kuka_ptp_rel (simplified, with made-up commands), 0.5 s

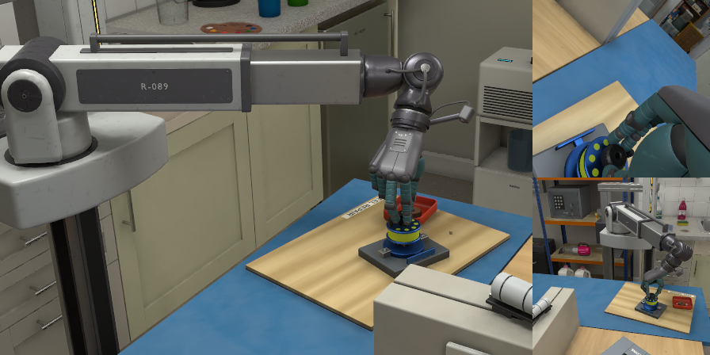R joints -38 87 164 -33 -104 115, 591 293 96, 1 0 -100, 17 -98 0, 21, tips 14 29 122, 25 63 123, 6 66 122, -8 28 65, -17 31 57. Torso joints 705. Camera 1248 -819 751, -59 69 -41, 77 63 -6

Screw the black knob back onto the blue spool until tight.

PTP_REL {A1 0.47, A2 -0.31, A3 -87.9, A4 -2.56, A5 27.66, A6 -38.13}
GRIP(34.5)
SET_thumb({thumb_x 1.4, thumb_y -5.9, thumb_z 0.4})
SET_index({index_x -1.1, index_y 8.9, index_z 0.3})
SET_middle({middle_x 0.1, middle_y 6.8, middle_z 0.1})
SET_ring({ring_x -1.1, ring_y 1.0, ring_z 6.3})
SET_little({little_x -0.5, little_y -0.1, little_z 8.8})
